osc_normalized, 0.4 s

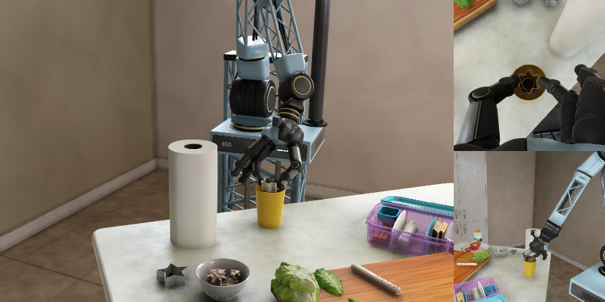R 500 186 134, 59 -8 -80, -13 -99 0, 33, tips 0 -30 176, 30 96 176, 0 27 178, -30 96 176. Camera 1866 523 658, -90 -31 -30, -33 94 1

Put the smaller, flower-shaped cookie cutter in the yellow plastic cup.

[-0.015, -0.004, 0.099, 0.000, 0.000, 0.000, 0.50, 0.000, -0.023, 0.001, 0.000, 0.007, -0.003, 0.000, 0.028, 0.003, 0.000, 0.007, -0.003]
